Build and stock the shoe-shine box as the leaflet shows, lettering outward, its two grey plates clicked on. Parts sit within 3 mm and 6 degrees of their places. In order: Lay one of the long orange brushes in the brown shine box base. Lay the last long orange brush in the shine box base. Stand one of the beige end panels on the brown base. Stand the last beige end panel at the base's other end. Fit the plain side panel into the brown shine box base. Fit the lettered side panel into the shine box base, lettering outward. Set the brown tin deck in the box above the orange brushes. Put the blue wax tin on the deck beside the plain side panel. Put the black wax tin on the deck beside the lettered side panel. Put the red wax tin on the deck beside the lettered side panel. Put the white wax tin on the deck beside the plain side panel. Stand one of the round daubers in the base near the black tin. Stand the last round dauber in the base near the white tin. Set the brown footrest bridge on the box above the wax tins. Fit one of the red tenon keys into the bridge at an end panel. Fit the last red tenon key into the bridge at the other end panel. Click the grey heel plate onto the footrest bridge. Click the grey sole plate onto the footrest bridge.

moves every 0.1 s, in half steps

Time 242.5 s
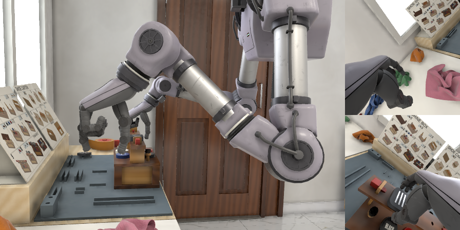C507 R466559589502600499402501482065t515507624i524586625m505587625r489540563l473538557e568525589 L468534422500600500600500491038t515490624i524418625m505456574r489460566l473462559e557534411

R503466498500502500500i500498500 L500532500497488500500
R514450486501508502500r500500502 L501560502496476501500
R528440470501514502500 L501582502494466499500
R543434451500520500500 L502600499493458498500
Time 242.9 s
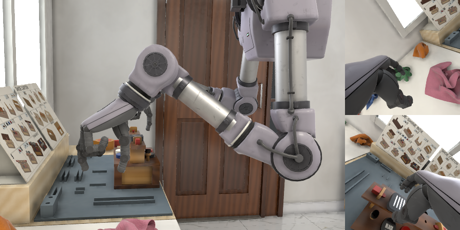C507 R469549585501600500401501488061t515509624i524585625m505585625r489540566l473538559e570523591 L468546422500600498600500508038t515490624i524418625m505456574r489460566l473462559e563537428

R551438442500524500500 L500604500492456499500
R548446441500524500500 L500598500492460499500
R543456451500520500500 L500586500494466499500
R528470465500514500500 L499558498496476501500
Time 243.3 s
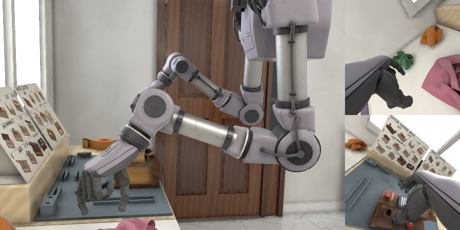C507 R479537574499600500400499505061t515509624i524585625m505584625r489540566l473538559e572532575 L468567421503600494593500537038t515490624i524418625m505456574r489460566l473462559e568536442

R518482481502508499500 L500534500497486500500
R508492491 L501516502
L500504500498498501500
R500500500499500498500
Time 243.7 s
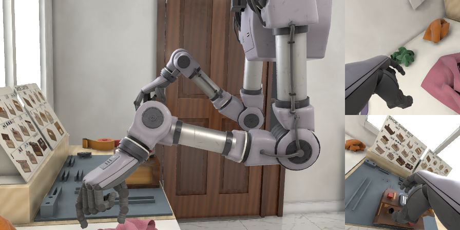C507 R481534571500600500400500509061t515509624i524585625m505584625r489540566l473538559e570535566 L468571421503600493590501543038t515490624i524418625m505456574r489460566l473462559e568536444

hold
hold
hold
Lt500503501i500495501m500500507
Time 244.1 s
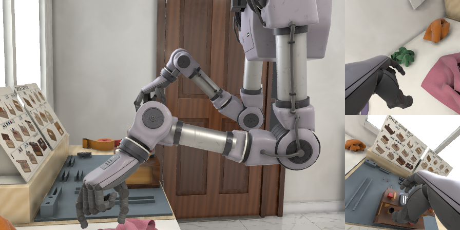C507 R481534571500600500400500509061t515509624i524585625m505584625r489540566l473538559e570534566 L468572421503600492590501543038t515490624i524418625m505456574r489460566l473462559e569536444

Lt500511501i501487501m500492527
Lt500518500i502482500m500465546
Lt500518498i502483498m500450541
Lm500451521
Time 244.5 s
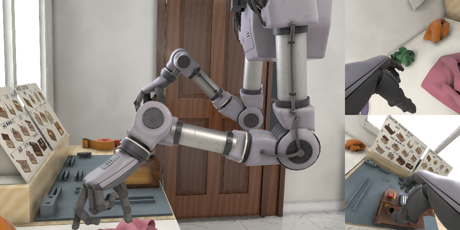C507 R481534571500600500400500509061t515509624i524585625m505584625r489540566l473538559e570534566 L468572421503600492590501543080t515507624i526398626m505426621r489460566l473462559e569536444

Lm500470504
Lm500484500
hold
Lm500497500
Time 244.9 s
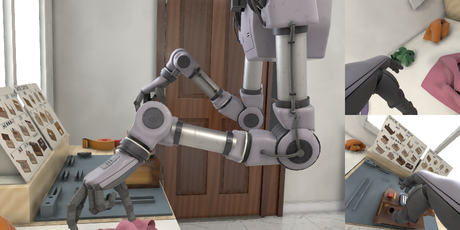C507 R481534571500600500400500509061t515509624i524585625m505584625r489540566l473538559e570534566 L468572421503600492590501543096t515512623i526395624m505395626r489460566l473462559e569536444

hold
B503498497
B508493489
L497500502 B514488480
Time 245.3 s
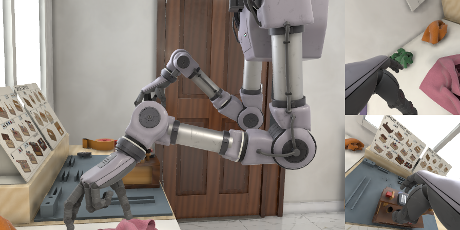C507 R481534575500600500401500511061t515509624i524585625m505584625r489540566l473538559e569534568 L465572425503600492591501541096t515512623i526395624m505394626r489460566l473462559e567536446

B519483471
B525478462
B530473455
B536468446
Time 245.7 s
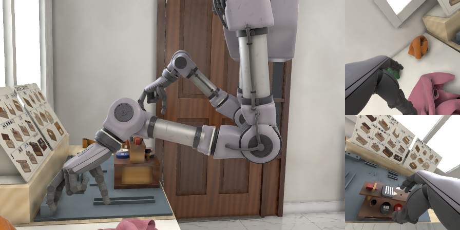C507 R482534593500600500402500521061t515509624i524585625m505584625r489540566l473538559e569534578 L450572446502600492595501532096t515512623i526395624m505394626r489460566l473462559e552536457

B540465441
B543461434
B546457429
B548456427
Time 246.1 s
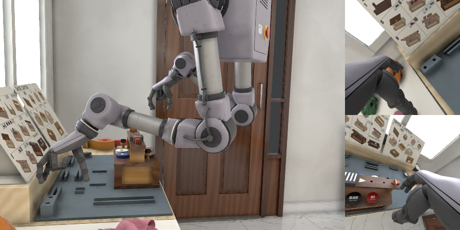C507 R489534632500600500409500542061t515509624i524585625m505584625r489540566l473538559e570534595 L425572496500600492600501509096t515512623i526395624m505394626r489460566l473462559e530536480

B550454424
B550453423
R501500502 B550453422
B550453422
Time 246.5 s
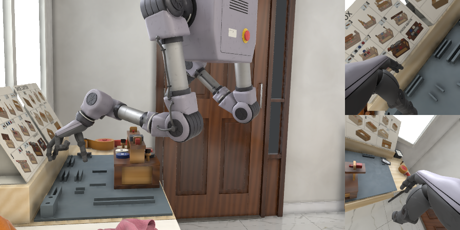C507 R506534671500600500422500563061t515509624i524585625m505584625r489540566l473538559e576534616 L412572554498600492599501485096t515512623i526395624m505394626r489460566l473462559e510536513

B550454423
B548455426
B547456428
B544459433
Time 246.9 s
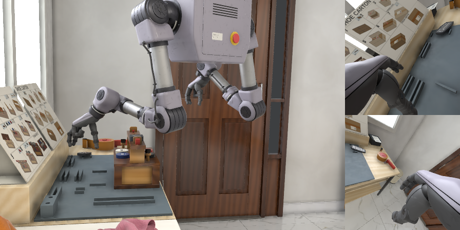C507 R530534703500600500438500579061t515509624i524585625m505584625r489540566l473538559e587534633 L413572610496600492593501464096t515512623i526395624m505394626r489460566l473462559e499536548

B540463438
B535469446
B531473453
B526477461
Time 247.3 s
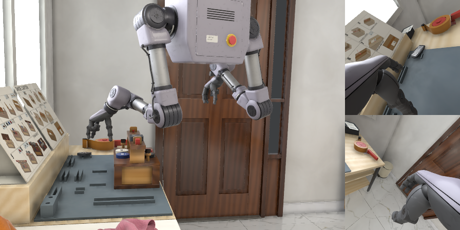C507 R550534720500600500450500587061t515509624i524585625m505584625r489540566l473538559e597534644 L419572645495600493587501451096t515512623i526395624m505394626r489460566l473462559e496536575

B522481468
B516487478
B510492486
hold
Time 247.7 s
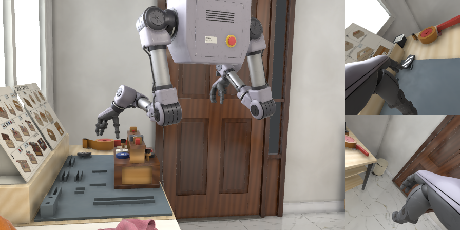C507 R561534728500600500457500590061t515509624i524585625m505584625r489540566l473538559e602534649 L425572663495600494583501444096t515512623i526395624m505394626r489460566l473462559e496536588

hold
hold
hold
hold
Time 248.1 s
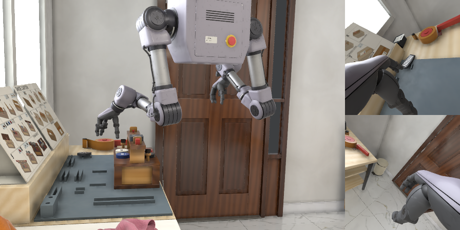C507 R560534727500600500457500590061t515509624i524585625m505584625r489540566l473538559e602534649 L425572662495600494583501444096t515512623i526395624m505394626r489460566l473462559e496536588

hold
Lt500498501
L494496505500498500500t500491502i500504501m500504500
L484496512500494500500t500491501i499507501m500507500
L469502525498486501500i499509501m500510500
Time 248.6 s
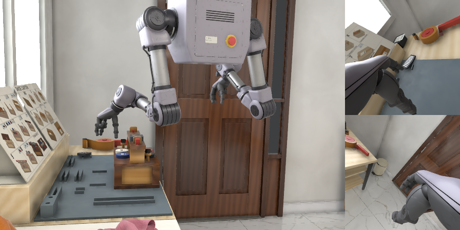C507 R561534727500600500457500590061t515509624i524585625m505584625r489540566l473538559e602534649 L424571663495600493584501446091t515505625i525399626m505397626r489460566l473462559e494536589

L453510537497480502500t500496500i500505500m500504500
L442522549496476501500t500497500i500504500m500504500
L431530555496472501500i500499500m500501500
L426534559497470502500t500492501i500502501m500504500r500500499l500500499
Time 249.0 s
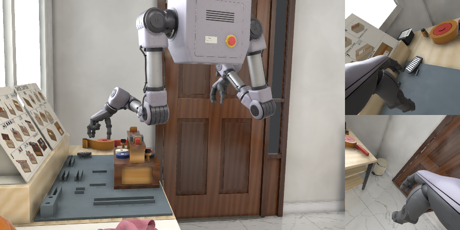C507 R561534727500600500457500590061t515509624i524585625m505584625r489540566l473538559e602534649 L414575672496599490591500459081t515501624i525405626m505403626r489460566l473462559e482537602

L426538559497470502500t500499500i500502500m500502500r500499500l500501500
L431540555496472501500t500497500i500501500m500501500r500499500l500501500
L434542552496472501500t500492500i500503500m500503500r500500498l500500499
L442540546497476502500t500502500i500500499m500501500r500501500l500499500
